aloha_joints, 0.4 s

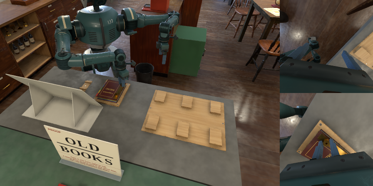R joints 84 9 -91 96 -96 89 160, 395 39 47, 0 0 -100, 96 29 0, 22. L joints 84 84 -73 127 96 -99 -62, 330 349 139, -1 0 -100, 97 -26 -1, 110. Torso joints 348. Base. Camera 1318 -189 820, -69 27 -67, 35 94 1
[1.464, 1.467, -1.280, 2.209, 1.679, -1.736, -1.085, 1.00, 1.463, 0.160, -1.589, 1.668, -1.680, 1.548, 2.785, 0.20, 0.348, 0.000, 0.000, 0.000]

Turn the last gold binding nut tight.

[1.464, 1.467, -1.279, 2.209, 1.679, -1.736, -1.085, 1.00, 1.484, 0.158, -1.613, 1.670, -1.661, 1.529, 1.894, 0.33, 0.348, 0.000, 0.000, 0.000]
